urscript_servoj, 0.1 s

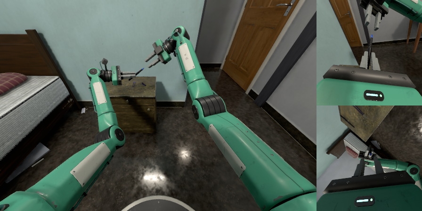R joints 80 -9 -10 44 -122 96 75, 787 63 752, 7 78 -62, -63 -44 -63, 28. L joints 59 -7 30 66 58 -102 93, 789 159 679, 28 -96 -8, -89 -23 -39, 10. Torso joints 184. Camera 140 1 984, 76 1 -64, 1 -100 0
servoj([1.3970, -0.1543, -0.1728, 0.7720, -2.1363, 1.6804, 1.3073]) # right
rq_move(189) # right
servoj([1.0274, -0.1218, 0.5321, 1.1572, 1.0052, -1.7754, 1.6156]) # left
rq_move(233) # left
set_torso([0.184])

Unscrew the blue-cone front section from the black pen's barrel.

servoj([1.3886, -0.1684, -0.1684, 0.7648, -2.1521, 1.6709, 1.4596]) # right
rq_move(242) # left
